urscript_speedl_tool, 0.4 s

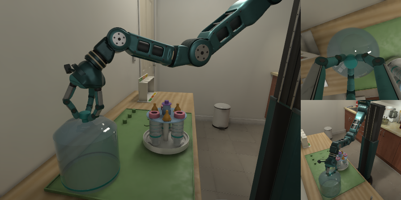R -203 196 494, -21 98 1, 84 17 52, 30, tips 0 -24 152, 20 12 152, -20 12 152. Base. Camera 421, 0 30 96, 100 1 0

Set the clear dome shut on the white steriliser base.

speedl(in_tool([0.006, -0.009, -0.048, 0.00, 0.00, 0.00]), a=5)
rq_move(229)
set_thumb([0.000, 0.006, -0.003])
set_index([-0.008, -0.006, -0.005])
set_middle([0.008, -0.003, -0.004])
set_base([0.000, 0.000, 0.000])
